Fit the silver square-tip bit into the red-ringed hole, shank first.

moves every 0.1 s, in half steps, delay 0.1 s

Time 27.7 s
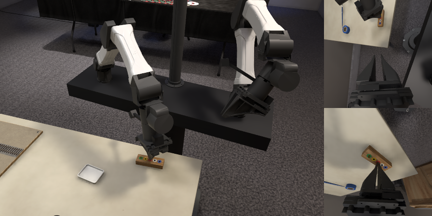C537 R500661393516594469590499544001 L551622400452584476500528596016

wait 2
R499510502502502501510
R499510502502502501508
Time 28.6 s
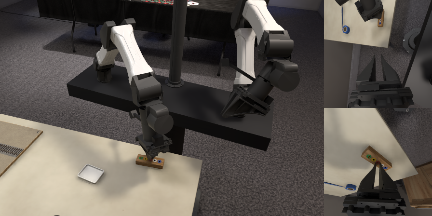C537 R500661393516594469590499544009 L551622400452584476500528596016

R500456500498500499500
R496446505498500499511
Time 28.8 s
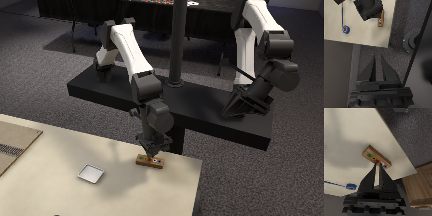C537 R500659393516594470590499544009 L551622400452584476500528596016

R493436514
R493430525 L500502500
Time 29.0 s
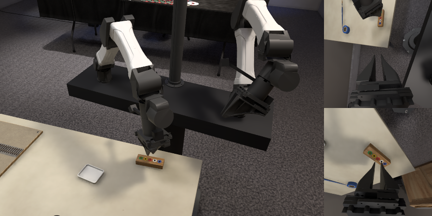C537 R499655394516594470590499544020 L551622400452584476500528596016

R487430529
R484442532
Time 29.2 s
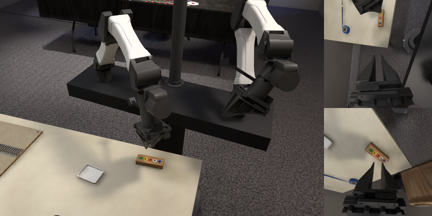C537 R499648397516594469590499544020 L551622400452584476500528596016

R485458531
R489474526502500501500
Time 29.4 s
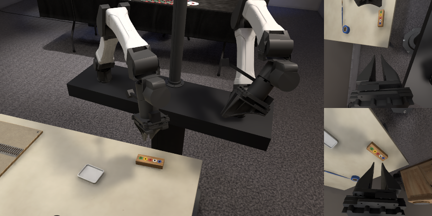C537 R497643399517593468590499544020 L551622400452584476500528596016

R494486517
R499492508
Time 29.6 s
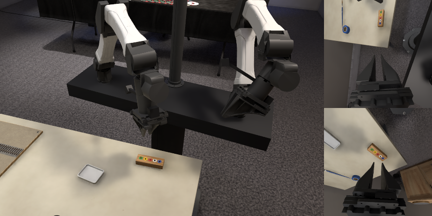C537 R496641401516594469590499544020 L551622400452584476500528596016

hold
hold
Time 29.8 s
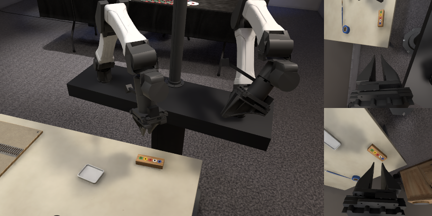C537 R496641401516594470590499544020 L551622400452584476500528596016

hold
hold
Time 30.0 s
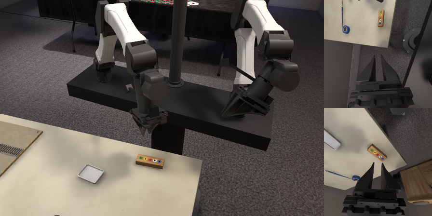C537 R496641401516594470590499544020 L551622400452584476500528596016

hold
hold
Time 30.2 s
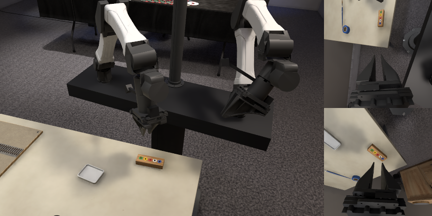C537 R496641401516594470590499544020 L551622400452584476500528596016

hold
hold
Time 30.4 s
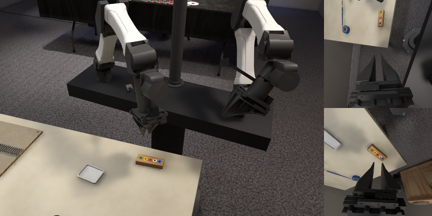C537 R496641401516594470590499544020 L551622400452584476500528596016

done
